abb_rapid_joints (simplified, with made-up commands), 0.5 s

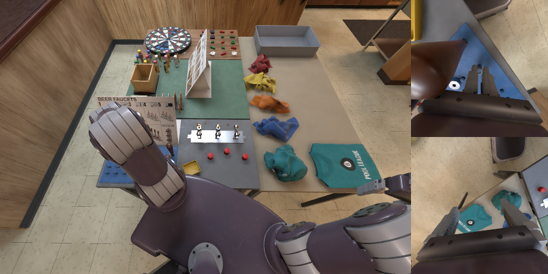R joints 43 25 -5 119 0 41 -43, 323 -432 360, 0 0 -100, 0 100 0, 94. L joints 68 27 85 76 -3 -9 -1, 141 380 38, 1 1 -100, -90 44 -1, 13. Torso joints 916. Base. Head 25 60. Camera 2 29 919, 45 21 -87, 42 -91 0
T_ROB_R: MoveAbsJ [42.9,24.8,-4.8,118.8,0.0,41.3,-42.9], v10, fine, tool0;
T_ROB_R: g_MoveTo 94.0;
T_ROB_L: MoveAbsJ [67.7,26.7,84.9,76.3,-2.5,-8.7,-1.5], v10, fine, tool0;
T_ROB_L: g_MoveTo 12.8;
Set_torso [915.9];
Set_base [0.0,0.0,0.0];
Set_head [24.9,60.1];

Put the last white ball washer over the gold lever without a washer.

T_ROB_R: MoveAbsJ [42.9,23.8,-2.5,117.6,-0.1,41.2,-42.8], v20, fine, tool0;
T_ROB_L: MoveAbsJ [60.3,11.0,65.3,106.8,1.8,-3.5,-16.7], v300, fine, tool0;
T_ROB_L: g_MoveTo 8.8;
Set_torso [917.2];
Set_base [-0.1,-0.1,0.0];
